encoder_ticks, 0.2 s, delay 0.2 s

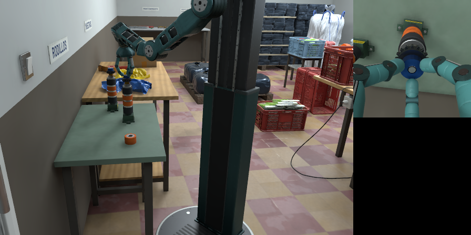R joints 88 48 65 -34 -91 -125, 41 -567 277, 1 -1 -100, 87 50 0, 25, tips 0 -21 152, 18 10 152, -18 11 153. Torso joints 766. Base. Camera 1015 725 636, -68 -64 -36, -69 73 2
3046,2595,2783,1657,1014,628,25,0,-21,152,18,10,152,-18,11,153,766,0,0,2048

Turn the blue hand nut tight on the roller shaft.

3035,2728,2501,1586,866,1045,25,0,-21,153,18,11,153,-18,11,152,765,0,0,2048
